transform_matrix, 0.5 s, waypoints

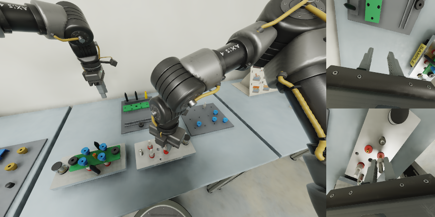R 340 -5 959, 0 0 -100, -50 -87 0, 17. L 569 300 1043, 0 0 -100, -96 -29 0, 36. Base. Head 1 43. Camera 132 2 1352, 73 1 -68, 2 -100 0
right matrix: 0.866 -0.500 0.004 0.340 -0.500 -0.866 -0.002 -0.005 0.004 0.000 -1.000 0.959; gripper: 0.017
left matrix: 0.291 -0.957 -0.003 0.569 -0.957 -0.291 -0.002 0.300 0.001 0.004 -1.000 1.043; gripper: 0.036
base: 0.000 0.000 0.000
head: 0.020 0.751

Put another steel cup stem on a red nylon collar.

right matrix: 0.866 -0.500 -0.013 0.342 -0.500 -0.866 -0.020 -0.006 -0.001 0.024 -1.000 0.943; gripper: 0.000
left matrix: 0.291 -0.957 -0.004 0.570 -0.957 -0.291 -0.002 0.300 0.001 0.004 -1.000 1.043
base: 0.000 0.000 -0.001
head: 0.017 0.750
